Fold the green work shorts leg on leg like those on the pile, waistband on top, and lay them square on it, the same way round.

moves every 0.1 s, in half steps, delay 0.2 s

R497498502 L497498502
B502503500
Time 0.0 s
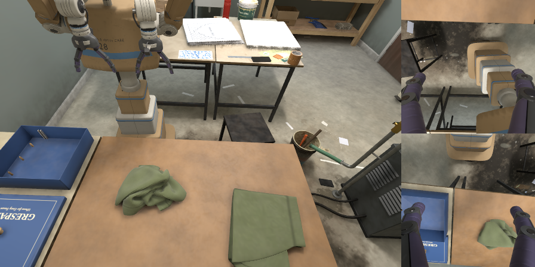C550 R392620437500600500600500504126t500426646i500574647e346549470 L453622441500600500400500496126t500575646i500426647e489545484

R498498504 B508510498
L501498502 B516520496
B523529495
B529537494
B534544492
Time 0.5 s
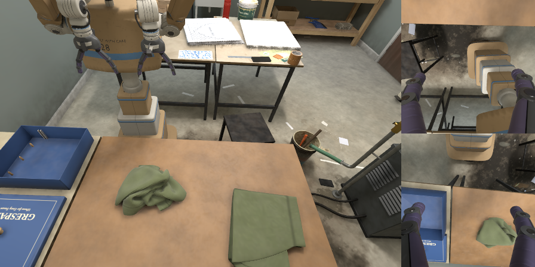C550 R397620433500600500600500503126t500426646i500574647e350550467 L457622437500600500400500497126t500575646i500426647e493546479

L500496504 B539550491
B540552491
B540552491
B539550491
B537547492
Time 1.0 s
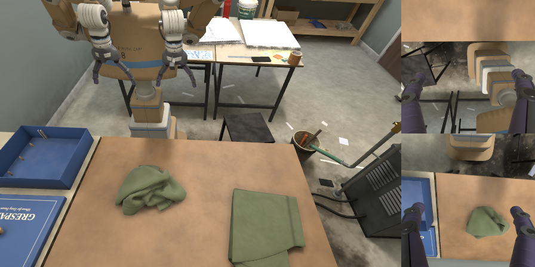C550 R423620412500600500600500500126t500426646i500574647e377549448 L483623414500600500400500500126t500575646i500426647e521546455

B532541493
B525532494
B518523496
B510513498
hold
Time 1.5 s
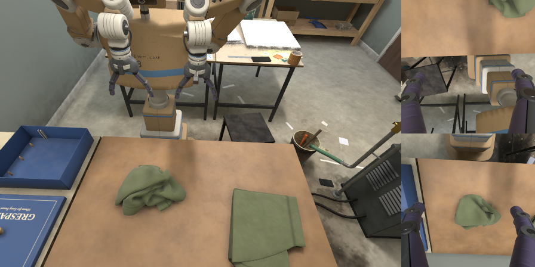C550 R440620396500600500600500498126t500426646i500574647e394549434 L500622397500600500400500502126t500575646i500426647e539545438

hold
hold
hold
hold
hold
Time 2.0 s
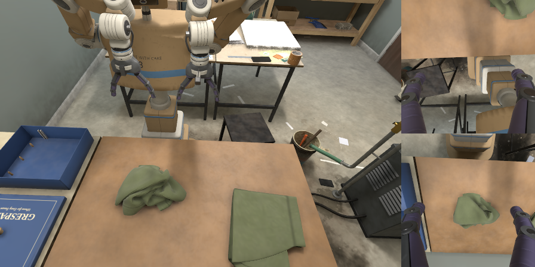C550 R440619396500600500600500498126t500426646i500574647e396549433 L500622397500600500400500503126t500575646i500426647e540545437

hold
hold
R497500502 L500498500500484500500
R497504499 L505500497500468500500
R498506497e497502499 L507500496500462500500
